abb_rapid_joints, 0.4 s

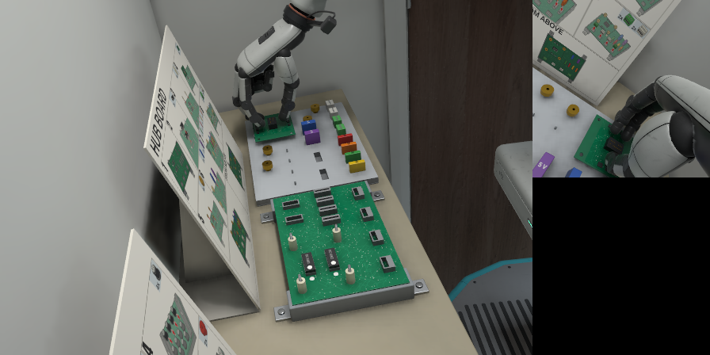R joints 26 10 110 30 38 -71, 625 -171 36, 3 1 -100, 99 11 3, 28, tips 22 42 176, 34 91 178, 9 91 178, -14 57 94, -30 55 85. Torso joints 393. Camera 528 809 561, 11 -82 -57, -99 -2 -17
MoveAbsJ [26.3,9.7,109.7,29.7,38.2,-71.0], vmax, fine, tool0;
g_MoveTo 28.5;
Set_thumb [21.5,41.5,176.5];
Set_index [33.6,91.3,178.0];
Set_middle [9.1,91.3,178.1];
Set_ring [-14.2,57.0,94.3];
Set_little [-30.4,55.5,85.1];
Set_torso [392.6];

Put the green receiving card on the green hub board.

MoveAbsJ [26.2,10.1,109.7,30.2,37.7,-71.2], vmax, fine, tool0;
g_MoveTo 28.1;
Set_thumb [21.3,41.2,176.6];
Set_index [33.6,91.0,178.1];
Set_middle [9.0,91.5,177.6];
Set_ring [-13.8,57.1,94.2];
Set_little [-30.0,55.8,84.8];
